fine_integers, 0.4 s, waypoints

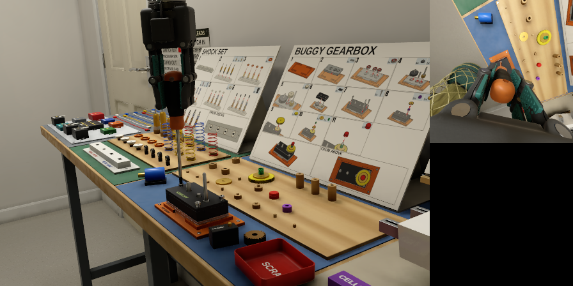R 732 -14 196, 0 1 -100, 50 -87 0, 30. Camera 213 -556 291, 73 64 -24, 65 -76 -6
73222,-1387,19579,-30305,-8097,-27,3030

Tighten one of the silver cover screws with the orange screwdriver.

73088,-1556,19350,-30927,5079,-64,2107
